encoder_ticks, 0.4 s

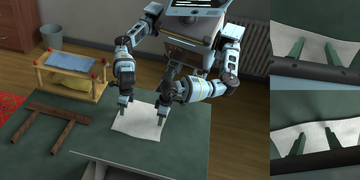R joints 119 6 -79 47 76 -94 -64, 676 -86 27, 1 -3 -100, -97 -25 0, 51. L joints 117 19 -79 71 80 -93 -26, 628 110 25, 1 -3 -100, 97 23 0, 53. Torso joints 262. Base. Camera 1510 394 981, -68 -35 -65, -50 86 7
3406,2114,1147,2584,2918,981,1321,51,3378,2266,1148,2858,2959,986,1752,53,262,0,0,2048

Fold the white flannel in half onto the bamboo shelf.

3410,2097,1145,2550,2916,978,1305,51,3378,2262,1149,2843,2960,987,1742,53,262,0,0,2048
